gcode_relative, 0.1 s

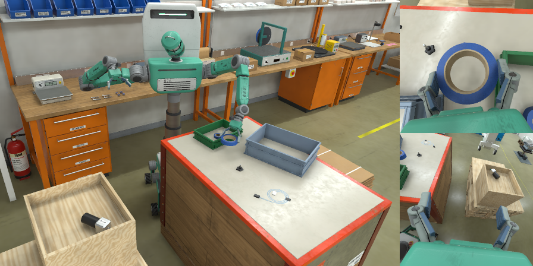R 373 -427 1264, 84 22 -50, 26 -96 1, 116. L 666 232 992, 51 -52 -68, -71 -70 0, 106. Base. Camera 2310 -496 2041, -83 26 -50, 27 96 6

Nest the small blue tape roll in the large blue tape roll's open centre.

T1 G91 G1 X-0.3 Y0.2 Z0.2
T2 G91 G1 X-24.2 Y0.2 Z5.2 A0.0 B-0.1 C-2.4 S86.9
